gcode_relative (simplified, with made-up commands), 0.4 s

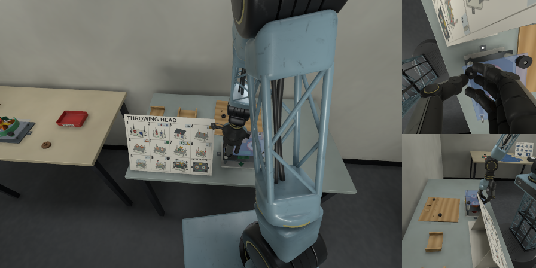R 486 -3 970, 0 1 -100, 89 -45 -1, 10, tips 0 -13 172, 30 15 177, 0 21 178, -30 2 171. Base. Camera 14 194 1714, 61 -8 -79, -12 -99 0

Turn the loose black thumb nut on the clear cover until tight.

G91 G1 X-3.8 Y7.1 Z0.2 A-0.1 B0.2 C-37.8 S0.0
M100 (thumb) 0.0 -3.6 2.7
M100 (index) 0.0 2.1 1.3
M100 (middle) 0.0 4.0 2.3
M100 (ring) 0.0 1.6 1.0
